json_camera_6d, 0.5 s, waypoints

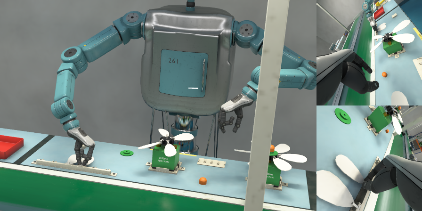R -292 219 1823, -18 97 15, 96 21 -20, 0, tips 15 39 125, 16 54 126, 6 43 70. L 257 86 1730, -5 95 30, 97 -3 25, 16, tips 15 -25 124, 16 -68 125, 7 -44 74. Base. Camera 810, 5 -95 -31
{"right": {"position": [-0.292, 0.219, 1.823], "rotation": [0.224, -0.108, 0.969, 0.958, 0.207, -0.198], "gripper": 0.000, "thumb": [0.015, 0.039, 0.125], "index": [0.016, 0.054, 0.126], "middle": [0.006, 0.043, 0.070]}, "left": {"position": [0.257, 0.086, 1.730], "rotation": [-0.247, -0.305, 0.920, 0.968, -0.031, 0.249], "gripper": 0.016, "thumb": [0.015, -0.025, 0.124], "index": [0.016, -0.068, 0.125], "middle": [0.007, -0.044, 0.074]}, "base": [0.000, 0.000, 0.000]}

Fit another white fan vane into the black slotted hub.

{"right": {"position": [-0.291, 0.197, 1.816], "rotation": [0.224, -0.107, 0.969, 0.958, 0.207, -0.198], "gripper": 0.000, "thumb": [0.016, 0.046, 0.122], "index": [0.018, 0.045, 0.123], "middle": [0.006, 0.043, 0.066]}, "left": {"position": [0.257, 0.086, 1.730], "rotation": [-0.247, -0.305, 0.920, 0.968, -0.031, 0.249], "gripper": 0.015, "thumb": [0.015, -0.025, 0.124], "index": [0.015, -0.068, 0.125], "middle": [0.007, -0.044, 0.074]}, "base": [0.000, 0.000, 0.000]}
